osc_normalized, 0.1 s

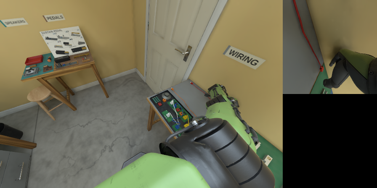R 90 -779 45, -79 9 -60, -11 -99 -1, 31, tips 15 15 124, 15 78 125, 6 44 74, -10 41 66. Base. Head -29 52. Camera 116 -37 670, 55 -30 -78, -48 -88 0

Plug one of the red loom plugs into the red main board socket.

[-0.013, 0.001, -0.030, -0.001, -0.034, 0.002, 0.43, 0.006, 0.025, 0.000, 0.002, -0.018, 0.000, 0.000, 0.000, 0.000, 0.000, 0.000, 0.000, 0.000, 0.000, 0.000, 0.000, 0.000]
